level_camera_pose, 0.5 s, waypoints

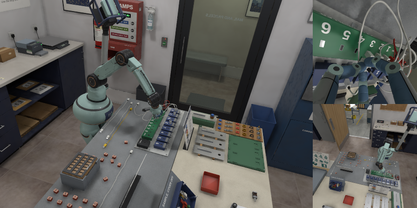R 88 1049 1517, 16 88 45, 31 -48 82, 5, tips 0 -5 142, 13 0 145, -13 2 146. Base. Camera 2023, 4 53 85, 100 -8 0
R522762629516588545531452582005t500500500i500500500m500500500 B500500500

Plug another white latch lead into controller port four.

R521765629516588545532452582018t500514491i470490479m531486476
